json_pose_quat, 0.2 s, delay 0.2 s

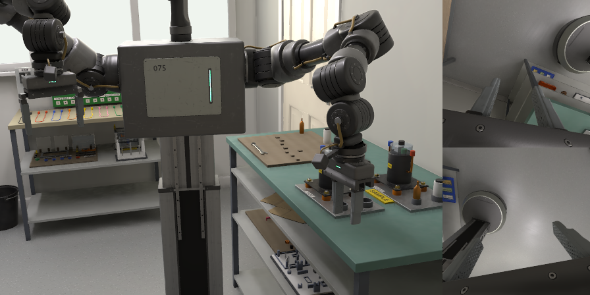R 389 -302 392, 0 0 -100, 50 -87 0, 110. L 602 336 224, 0 0 -100, -95 -32 0, 51. Base. Camera 1587 16 666, -96 6 -28, 7 100 -3
{"right": {"position": [0.389, -0.302, 0.392], "rotation": [0.000, 0.966, 0.257, 0.001], "gripper": 0.110}, "left": {"position": [0.602, 0.336, 0.224], "rotation": [0.000, -0.814, 0.581, 0.001], "gripper": 0.051}, "base": [0.000, 0.000, 0.000]}

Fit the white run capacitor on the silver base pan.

{"right": {"position": [0.389, -0.301, 0.392], "rotation": [0.001, 0.966, 0.257, 0.001]}, "left": {"position": [0.602, 0.337, 0.224], "rotation": [0.000, -0.814, 0.581, 0.000]}, "base": [-0.028, 0.000, 0.036]}
